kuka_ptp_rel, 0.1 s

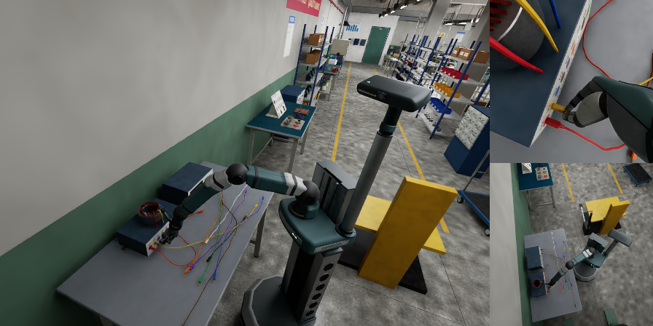R joints 19 70 70 21 134, 727 -209 57, 76 20 -61, -49 -44 -75, 0, tips 14 40 124, 16 57 125, 6 44 72. Torso joints 747. Base. Camera 697 742 1108, -33 -79 -51, -94 34 8

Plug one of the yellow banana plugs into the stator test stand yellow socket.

PTP_REL {A1 0.06, A2 -0.86, A3 1.41, A4 -0.58, A5 -0.06}
GRIP(13.9)
SET_index({index_x -0.2, index_y 1.6, index_z -0.1})
